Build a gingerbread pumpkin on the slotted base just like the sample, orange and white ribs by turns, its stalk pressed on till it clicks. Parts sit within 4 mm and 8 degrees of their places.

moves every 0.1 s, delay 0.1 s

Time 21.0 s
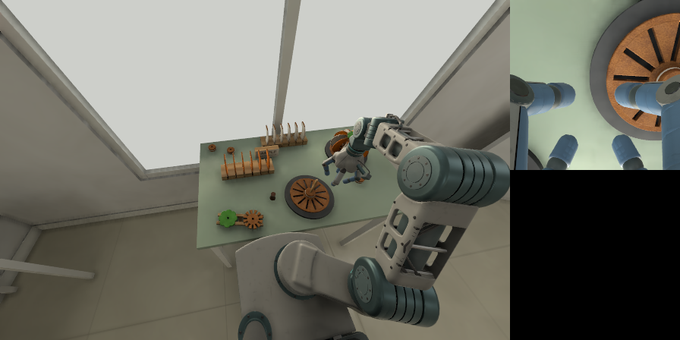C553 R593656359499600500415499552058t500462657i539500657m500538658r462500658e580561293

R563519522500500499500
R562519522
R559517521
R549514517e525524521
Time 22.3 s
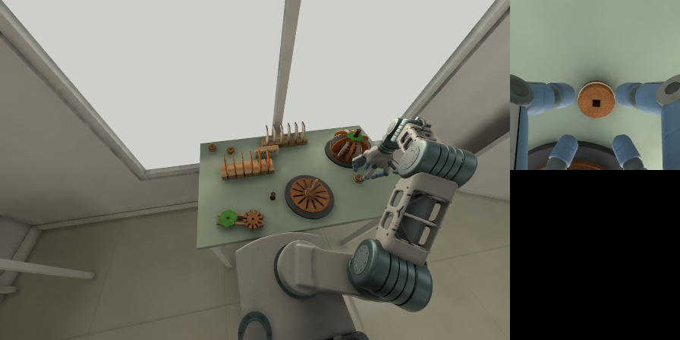C553 R632669373500600500415500552058t500462657i539500657m500538658r462500658e601578313

R499521500t500504500m500495500r506500500
R500512500t500504500i495500500m500495500r506500500
R500504500t500504500i495500500m500495500r506500500
Rt500504500i495500500m500495500r506500500
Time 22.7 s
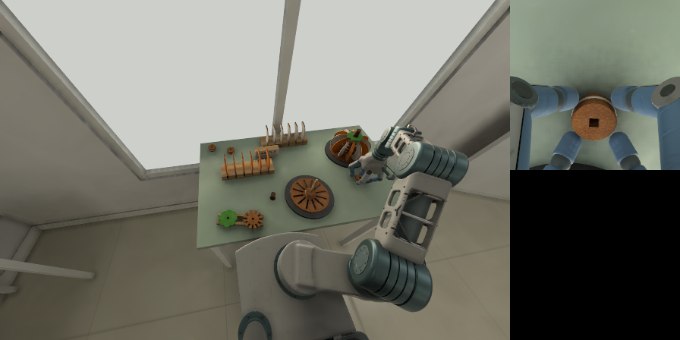C553 R631677373500600500415500552047t500466657i534500657m500533658r468500658e602581315

Rt500504500i495500500m500495500r506500500
R500500500t500504500i501500500m500499500r501500499
R500498500t500503499i494500498m500494498r507500497
R499489500t500506497i488500495m500488495r513500494
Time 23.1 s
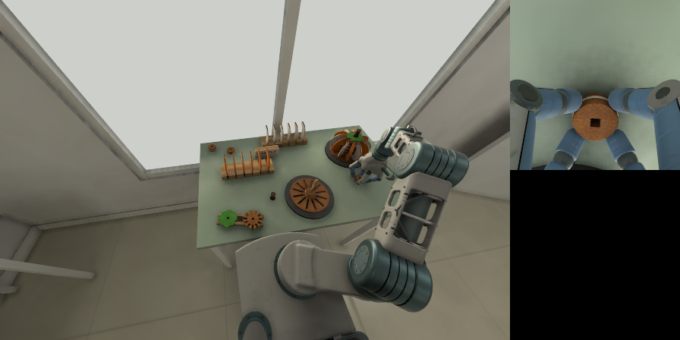C553 R631677372500600500415500552041t500470658i531500658m500530658r471500658e602581314

R496479499t500507497i485500494m500485494r515500494
R487470496t500505497i488500495m500489495r512500495e490485488
R476466492t500506498i487500495m500488495r513500495e484481482
R465463488t500507497i486500495m500486494r515500494
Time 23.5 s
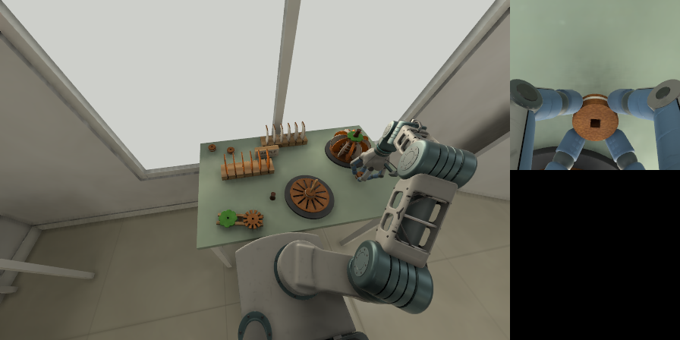C553 R628668371500600500415500552039t500471656i530500657m500528657r472500657e600577312

R458463485t500508497i485500494m500485493r516500493
R452466484
R449470483m500485494
R446476482
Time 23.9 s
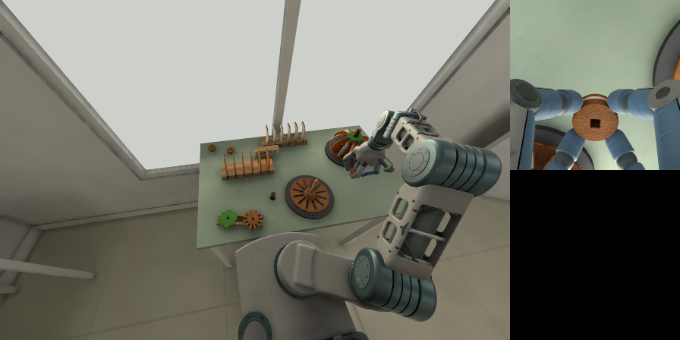C553 R610653365501600500415500552038t500471656i530500657m500528657r473500657e590566301

R444481482e476484475
R443484481e477488475
R443485481
R444486481
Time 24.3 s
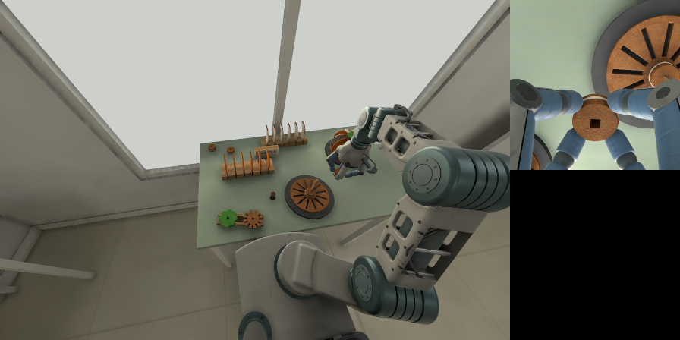C553 R587645357501600500415500552038t500471656i530500657m500528657r473500657e579558290

R447487483
R456489486
R468491490500499501500
R483496495
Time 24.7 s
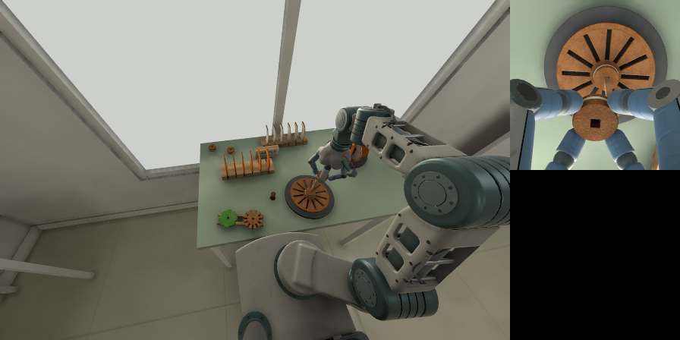C553 R567640350501600500415500552038t500471656i530500657m500528657r473500657e573554282

R494499498
hold
hold
R501506501499499500500
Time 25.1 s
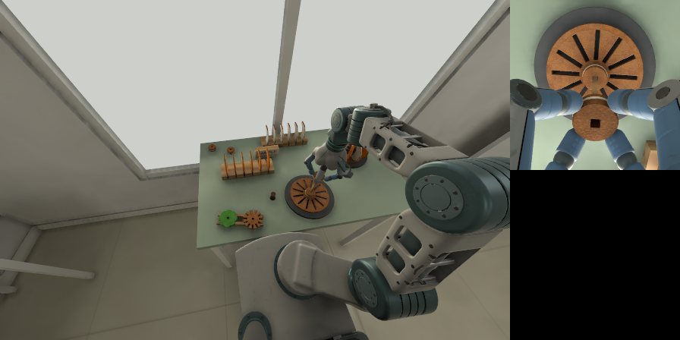C553 R564639349500600501414500552038t500471656i530500657m500528657r473500657e572553280

R501512502
R501517502500499501500
R500521500e498505505
R500529500e497507508
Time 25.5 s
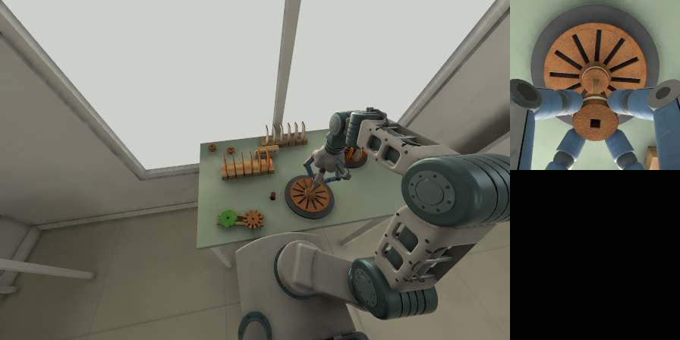C553 R564645350499600500414500551038t500471656i530500657m500528657r473500657e572554283

R500537500e496509512
R500540500
R500538500
R500530500
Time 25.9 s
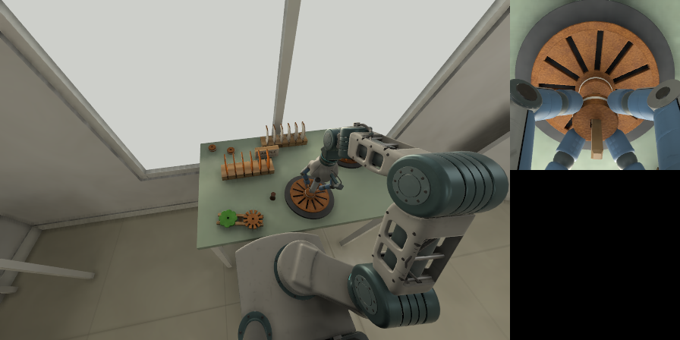C553 R564660350499600500414499551038t500471656i530500657m500528657r473500657e571558287

R500521500
R500510500
R500503500500500499500
hold
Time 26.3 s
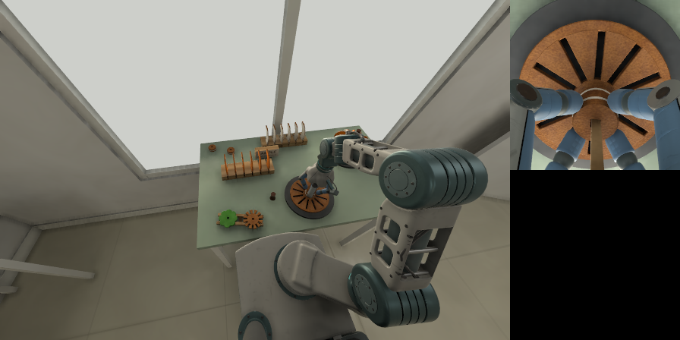C553 R564668350499600500414499550038t500471656i530500657m500528657r473500657e571560292

hold
Rt500506498i488500496m500488496r512500496
Rt500502500i496500499m500496499r504500499
Rt500499500i501500500m500501500r499500500
Rt500497500i503500500m500503500r497500500
Rt500495500i505500500m500505500r495500500
Rt500491500i508500499m500509499r490500499
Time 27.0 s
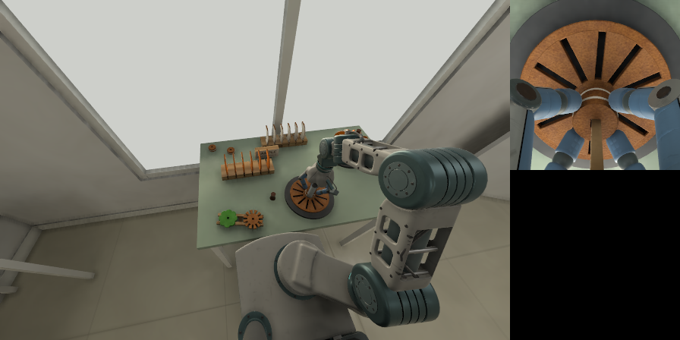C553 R564668350500600500414500550042t500469657i531500657m500530658r471500658e571560292

Rt500494501i506500500m500508500r491500500
Rm500505500r494500500
R500498500r498500500
R500487500
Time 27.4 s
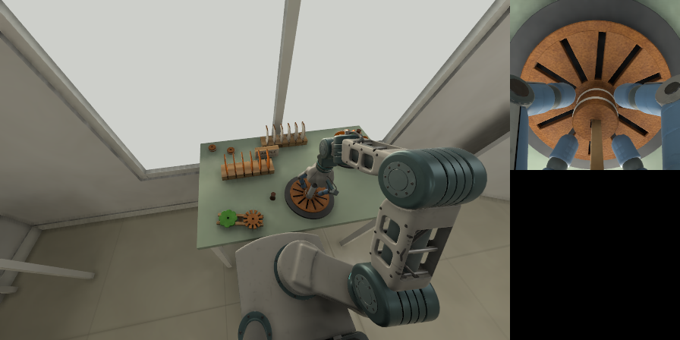C553 R564668350500600500414500550057t500462657i538500657m500538657r462500657e571560292

R500474500
R500463500
R499457501
R497453503e501493484
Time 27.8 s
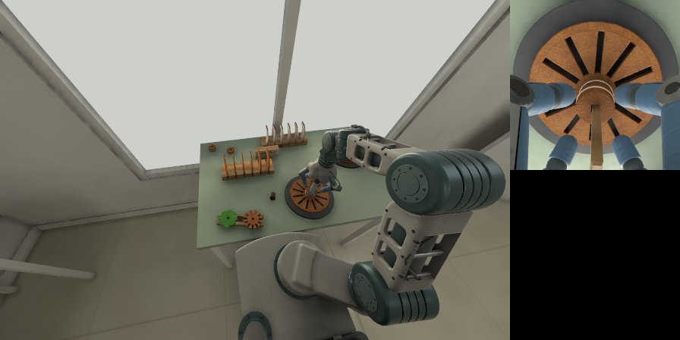C553 R564658350500600500414500550058t500462658i538500657m500538657r462500657e571557287

R491454507
R474469518
R457487532
R448499539
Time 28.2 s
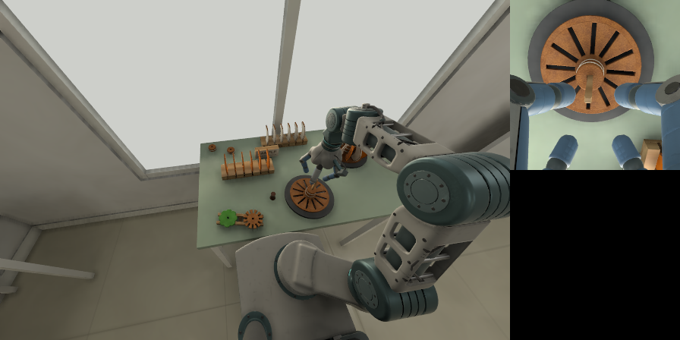C553 R560640354500600500414500551058t500462658i538500657m500538657r461500657e571555286

R447501539
R448501537
R447501538e476519543
R447501538
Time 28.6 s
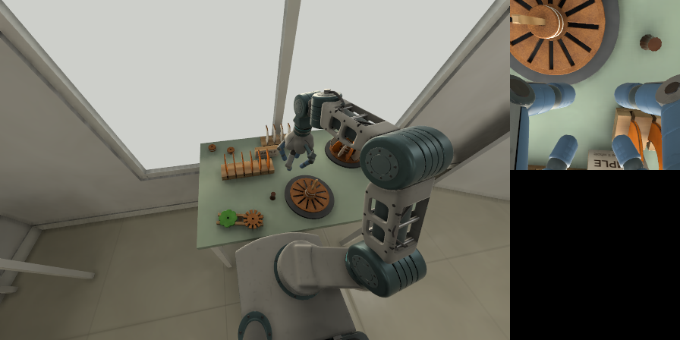C553 R538640369500600499414501551058t500462658i538500657m500538657r461500657e564559304

R447500537
R448500538501500501500
R448501538
R448500538
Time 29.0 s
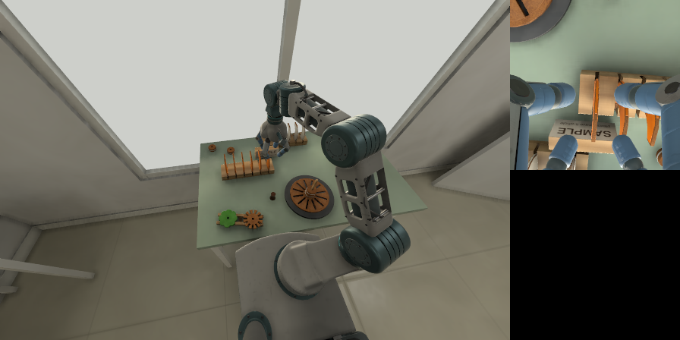C553 R516640385500600499414501551058t500462658i538500657m500538657r461500657e552568323

R447500538
R447501538
R447501537e455523542
R448500536
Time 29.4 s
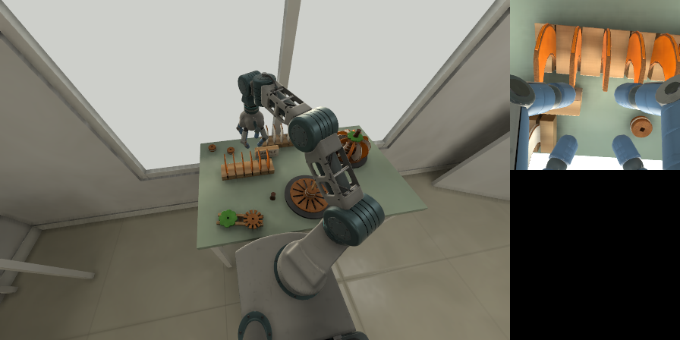C553 R494640401500600499414500551058t500462658i538500657m500538657r461500657e536576342

R450502536
R453514533
R457527529
R471543520e468515514
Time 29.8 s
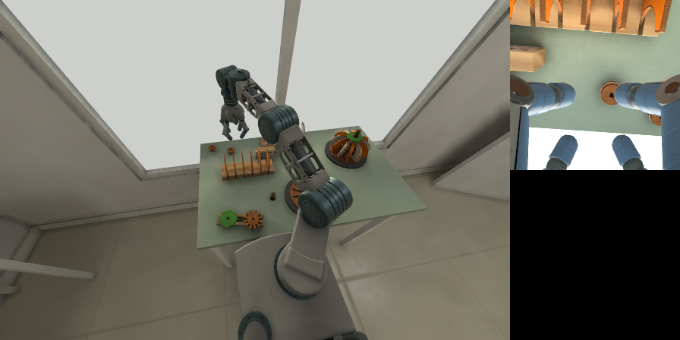C553 R473643415500600499414501551058t500462658i538500657m500538657r461500657e515585358

R486553511
R497549504
R501537501
R501522500
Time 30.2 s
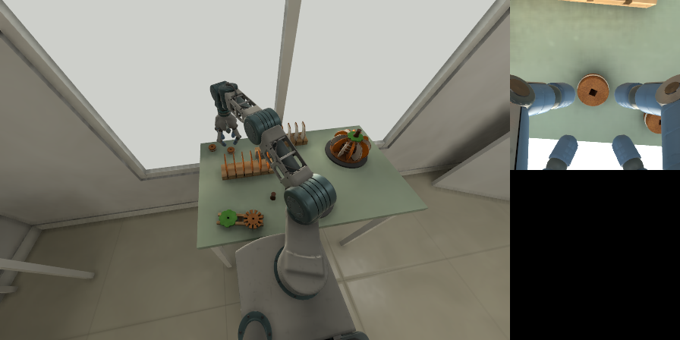C553 R465661421500600499414500551058t500462658i538500657m500538657r461500657e506592363

hold
hold
hold
hold
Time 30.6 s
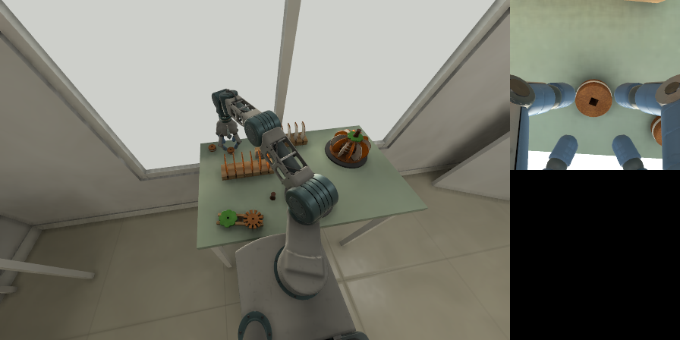C553 R465667421500600500414500551058t500462658i538500657m500538657r461500657e507593363

R501511499
R502522498t500505500i496500500m500495500r505500500
R502526498
R501521499t500506500i496500500
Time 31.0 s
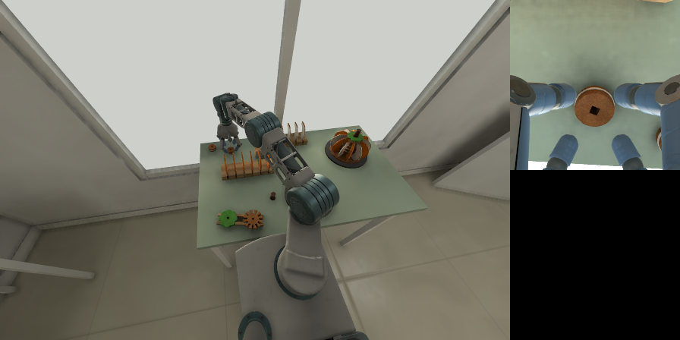C553 R466673420500600500414500551053t500464658i537500657m500537657r463500657e507594363

R500512500t500506500i496500500m500495500r505500500
R500504500t500506500i496500500m500495500r505500500
Rt500506500i496500500r505500500
Rt500501500i496500500m500500501r505500500
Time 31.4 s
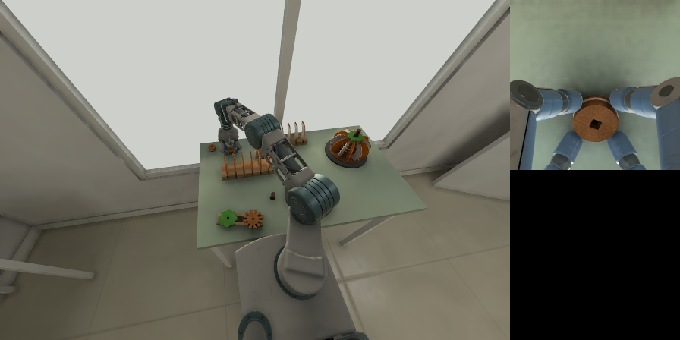C553 R466677420500600500414500551042t500471658i532500657m500532658r469500657e507596363

R500500500i496500500m500501500r499500500
R500498500i499500500m500500499
R502488499t500506498i495500498m500492497r506500498
R505476496t500510497i491500497m500487496r513500496
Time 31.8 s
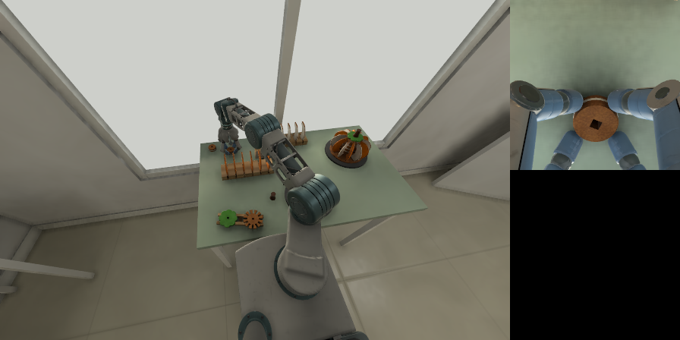C553 R466677420500600500414500551042t500471658i530500658m500532658r469500658e507596363

R515467489500499500500t500508497i492500497m500489497r511500496e517480490
R526464481t500508497i491500496m500488496r511500496
R536461475500497500500t500508497i490500496r512500496
R541460471500495500500t500509497i488500496m500486495r513500495
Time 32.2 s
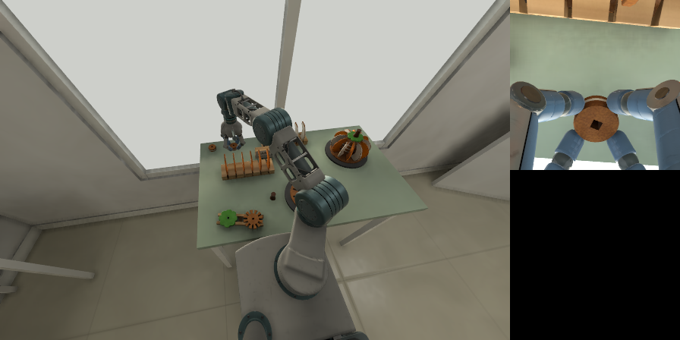C553 R473663415500600500413499549039t500473657i529500657m500531657r471500657e514588358

R544461468499494500500t500510496i487500495m500484494r515500494
R546464467499494500500t500511496r516500494
R549470465499495499500
R551476463499495499500
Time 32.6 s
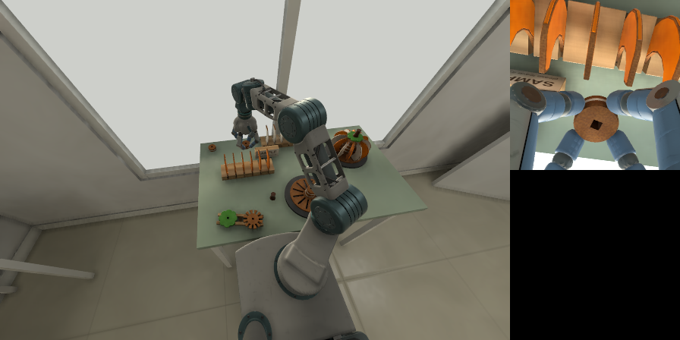C553 R492648402499600501409499542038t500473657i528500657m500530657r471500657e531572345

R553485462499494500500
R554492461499494500500
R555495460499494499500
R554496460499494499500
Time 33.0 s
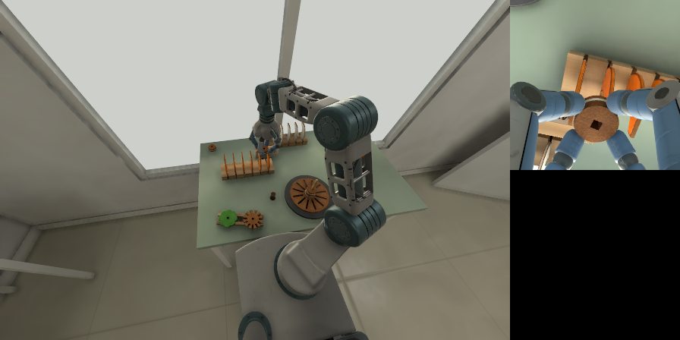C553 R514642386499600501406499535038t500473657i528500657m500530657r471500657e548561328

R555497460499494500500
R555498461499495500500
R554497461499495499500
R554497461499495499500
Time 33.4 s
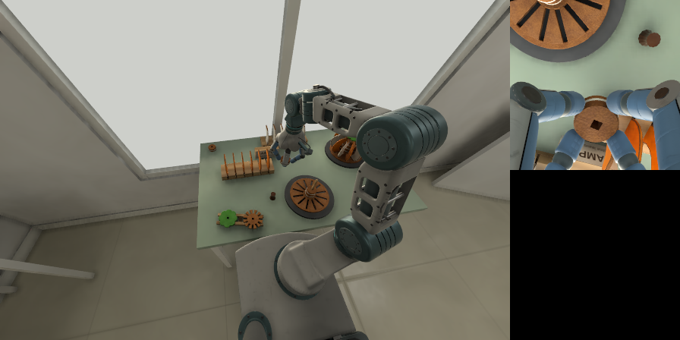C553 R537641370499600501404499527038t500473657i528500657m500530657r471500657e563554309

R553497461499495500500
R552497463499495500500
R542498469
R530498478499499499500
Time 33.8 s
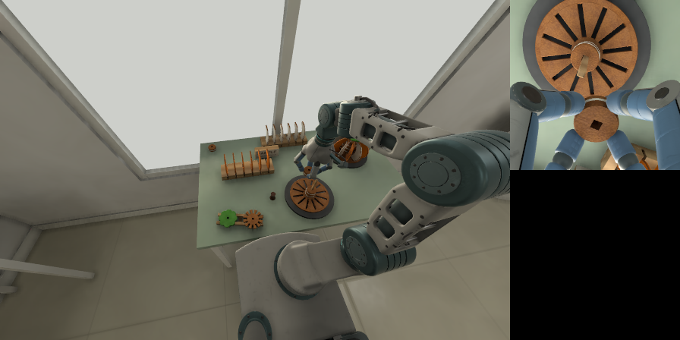C553 R558640354499600501402499520038t500473657i528500657m500530657r471500657e573550289

R516499489
R506500496t500508497i489500496m500486495r513500495
Rt500507498i491500497m500488496r511500496
hold
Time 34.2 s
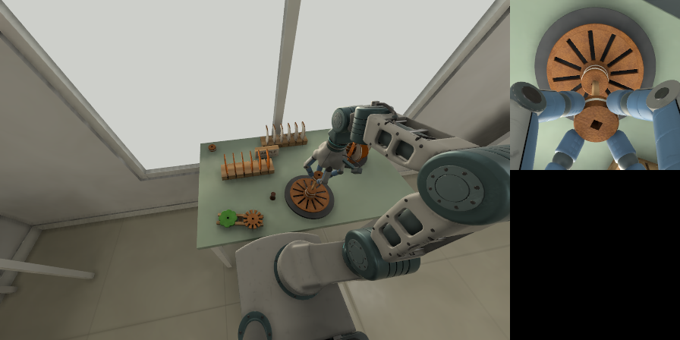C553 R565639349500600500402500520038t500473657i529500657m500530657r471500657e576550282

Rt500507497
R500502500500499500500i491500496
R501507500500497501500
R501512500
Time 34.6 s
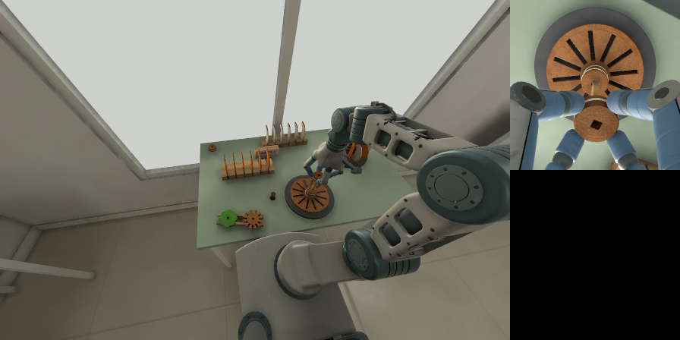C553 R565640349500600500402500519038t500473657i529500657m500531658r471500658e575550282

R501514500
R500518500
R500526500
R500532500e497506513
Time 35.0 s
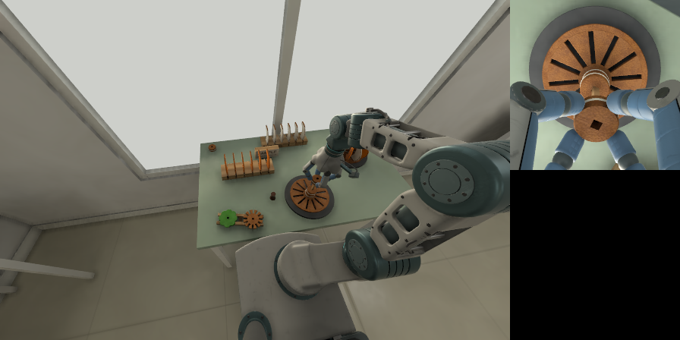C553 R565647349499600500402499517038t500473657i529500657m500531658r471500658e575550285

R500532500t500508497i489500496m500486495r513500495
R500527499t500509497i488500495m500485494r514500494
R500521500t500510496i486500494m500483493r516500493
R500512500
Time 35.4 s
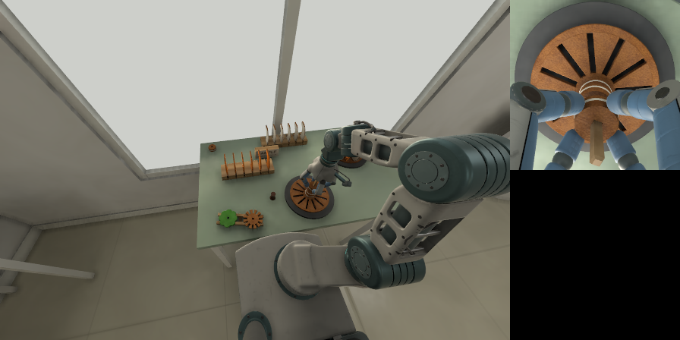C553 R565660349499600500402499517038t500473657i529500657m500530657r471500657e574552291

R500504500t500508497i489499496m500486495r513500495
Rt500507498i491499497m500488496r511500496
hold
R500500500
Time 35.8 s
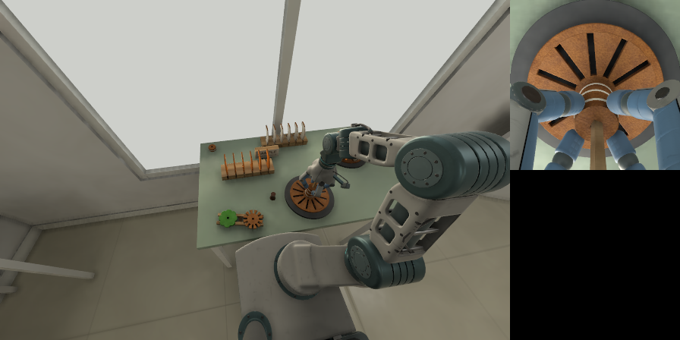C553 R565662349499600500402499517038t500473658i529500657m500530658r471500657e574553293

Rt500505498i493500498m500491497r508500497
Rt500502499i498500499m500497499r503500499
Rt500499500i501500500m500501500r499500500
Rt500497500i503500500m500503500r497500500
Rt500495500i505500500m500505500r495500500
Rt500488500i510500500m500510500r490500500
Rt500491500i507500500m500506500r493500500
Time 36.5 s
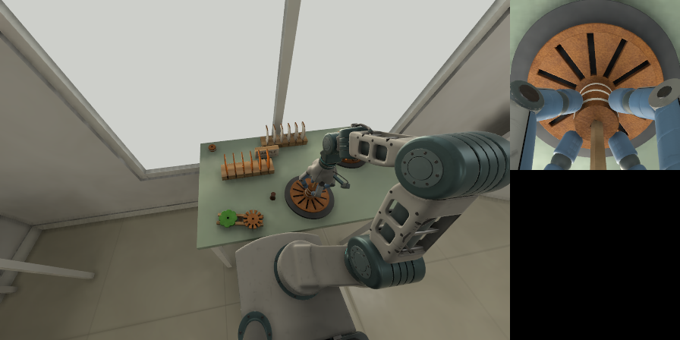C553 R565662349499600500402499517045t500470658i532500657m500534658r468500658e574553293

Rt500495500m500503500
hold
Rm500499500
R500498500
R500487500
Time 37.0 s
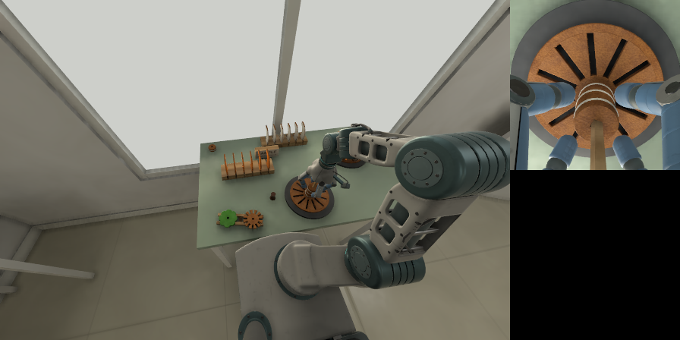C553 R565662349499600500402499517059t500461658i539500657m500539658r461500658e574553293

R500473500
R499461500
R496456502
R481464511
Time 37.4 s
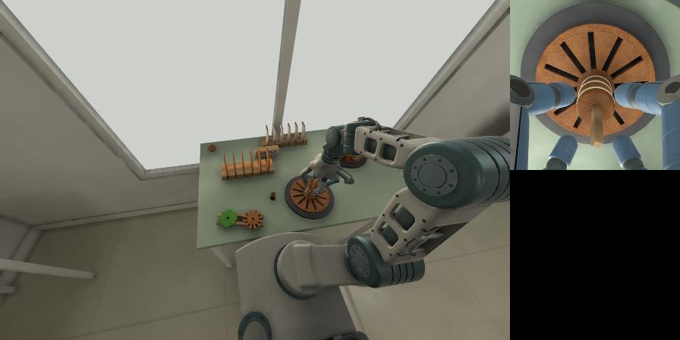C553 R565652349499600500402499517058t500461658i539500657m500539658r461500658e575551287

R463477522500501500500
R450490531500502501500
R445497534500503501500
R444500534501503501500
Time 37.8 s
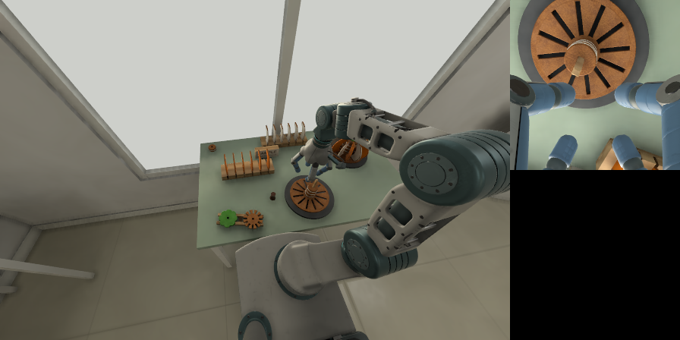C553 R552641357499600501402498519058t500461658i539500657m500539658r461500658e572551292

R443500534501503501500
R443500534501503501500e472514540
R444500534501503501500e471515538
R444501533502503501500
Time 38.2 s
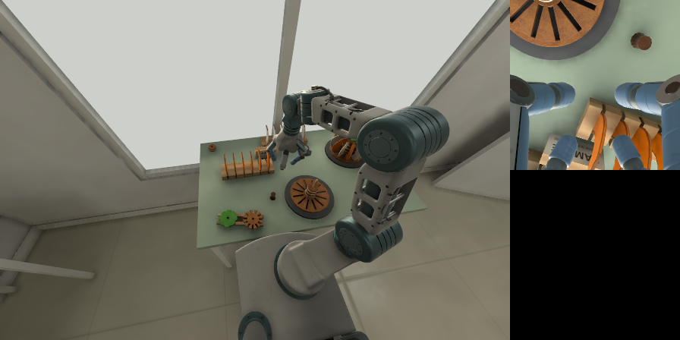C553 R528641371498600501403498523058t500461658i539500657m500539658r461500658e562554310

R444500534502503501500
R443501534502503501500
R444500534502503502500
R444500534502503502500
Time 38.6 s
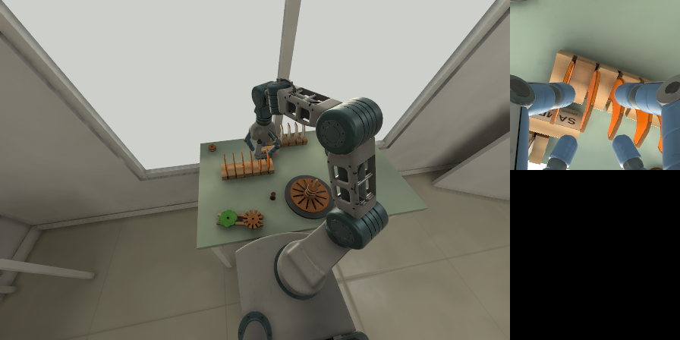C553 R504641385497600503404497528058t500461658i539500657m500539658r461500658e547561326

R444500534501503501500
R444500534501503501500
R444501534502503501500
R444501534502503501500
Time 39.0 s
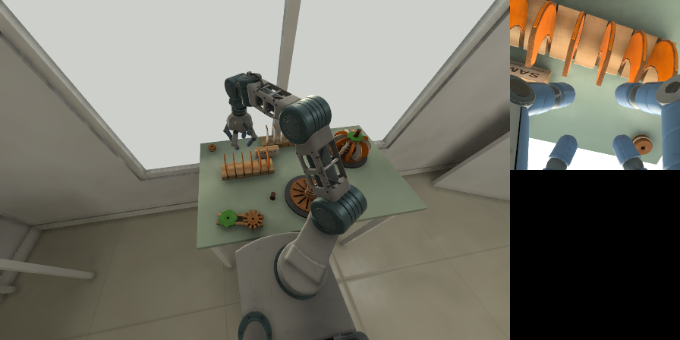C553 R480641400496600503405495532058t500461658i539500657m500539658r461500658e529569342

R444500534502503501500
R443500535502503501500
R446502533502502501500e439538525
R456509525502502501500e448535517
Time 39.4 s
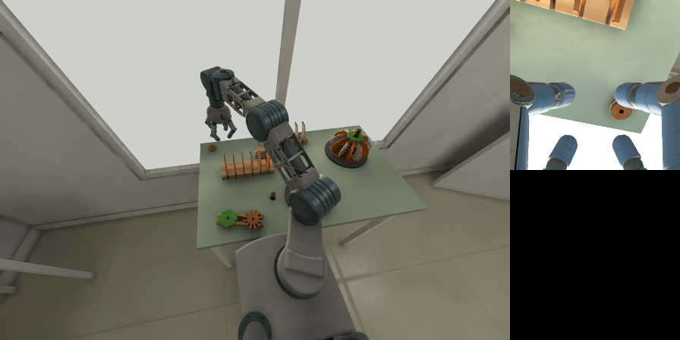C553 R457641414495600505407494536058t500461658i539500657m500539658r461500658e506581355

R468515519502502501500e459527508
R476517516502502501500e463523503
R480528514502503501500
R485547511
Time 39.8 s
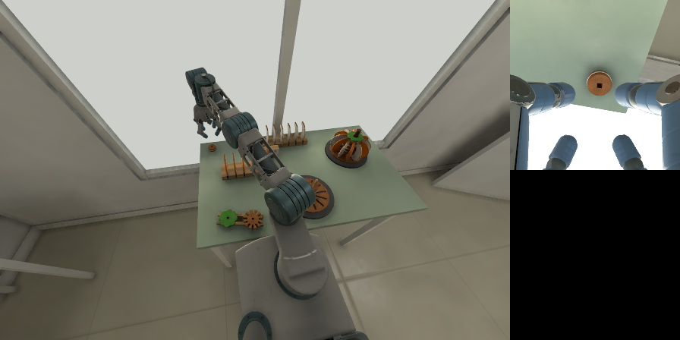C553 R441646422495600507408493539058t500461658i539500657m500539658r461500658e486595361

R494552508501502501500
R499544505e506509503
R500528502501501500500e504504499
R500513500501500500500
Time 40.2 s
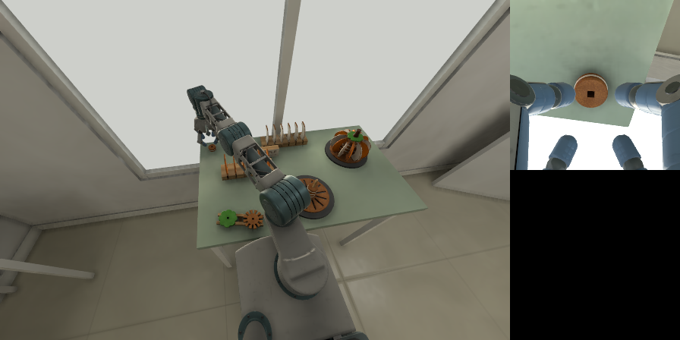C553 R437665425494600508409492541058t500461658i539500657m500539658r461500658e483604362

hold
hold
hold
R502510501
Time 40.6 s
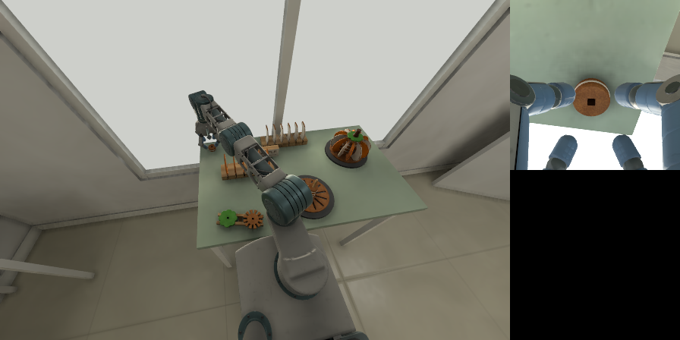C553 R437668425494599509409491541058t500461658i539500657m500539658r461500658e484604362

R504521501t500506500i496500501m500494500r506500500
R503525501
R501521501t500506500i495500500m500494500r506500500
R500513500t500506500i494500500m500494500r506500500
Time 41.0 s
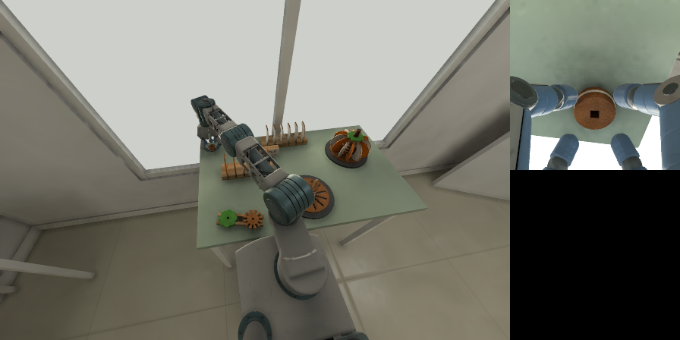C553 R438675426495599508409492541050t500466658i536500658m500535658r465500658e485606363

Rt500506500i494500500m500494500r506500500
Rt500506500i494500500m500494500r506500500
Rt500501500i494500500m500499500r506500500
Rt500504498i495500498m500494497r505500498
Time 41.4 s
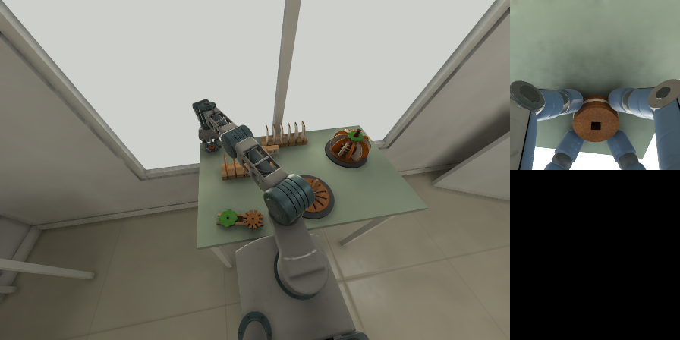C553 R438678426494599509409491541040t500471659i531500658m500531659r470500658e485608363

R500498500t500508497i490500496m500488495r510500496
R502488499t500512495i484500493m500482493r515500493
R505477497i484500493m500482493r516500493
R517470490m500483493e523474495
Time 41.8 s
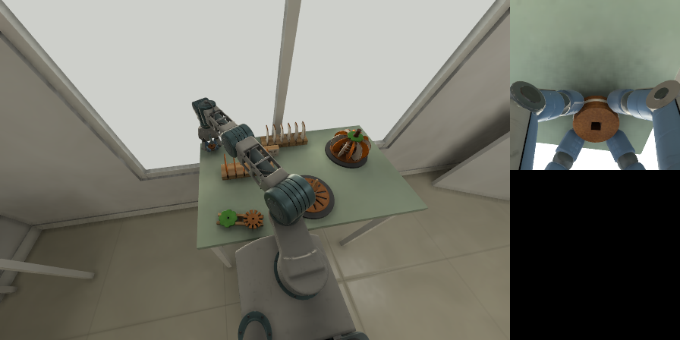C553 R439675425494599509409491541038t500472658i529500658m500529658r472500658e486607363

R530468482500501500500e539467489
R542468475
R547468471500501500500
R548469469499502500500
